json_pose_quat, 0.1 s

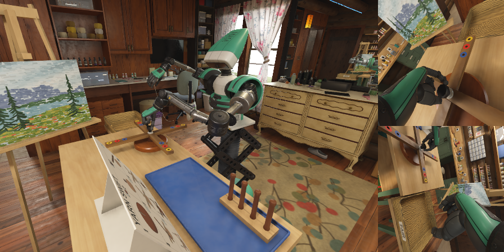R 438 -391 279, 37 -34 -87, 69 72 1, 53, tips 15 13 124, 21 80 126, 4 81 125, -12 81 122, -27 83 109. L 558 24 118, 1 1 -100, -90 44 -1, 9, tips -4 -31 124, 33 -64 126, 7 -45 69, -10 -41 62, -22 -41 56. Base. Camera 707 1015 536, -34 -86 -39, -93 37 1
{"right": {"position": [0.438, -0.391, 0.279], "rotation": [0.242, 0.361, 0.896, -0.094], "gripper": 0.053, "thumb": [0.015, 0.013, 0.124], "index": [0.021, 0.080, 0.126], "middle": [0.004, 0.081, 0.125], "ring": [-0.012, 0.081, 0.122], "little": [-0.027, 0.083, 0.109]}, "left": {"position": [0.558, 0.024, 0.118], "rotation": [0.009, -0.527, 0.850, 0.003], "gripper": 0.009, "thumb": [-0.004, -0.031, 0.124], "index": [0.033, -0.064, 0.126], "middle": [0.007, -0.045, 0.069], "ring": [-0.010, -0.041, 0.062], "little": [-0.022, -0.041, 0.056]}, "base": [0.000, 0.000, 0.000]}

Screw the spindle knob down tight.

{"right": {"thumb": [0.015, 0.012, 0.124], "little": [-0.027, 0.082, 0.109]}, "left": {"position": [0.559, 0.025, 0.117], "gripper": 0.012, "thumb": [-0.006, -0.027, 0.124], "index": [0.034, -0.067, 0.125], "middle": [0.006, -0.045, 0.068], "little": [-0.021, -0.041, 0.056]}}
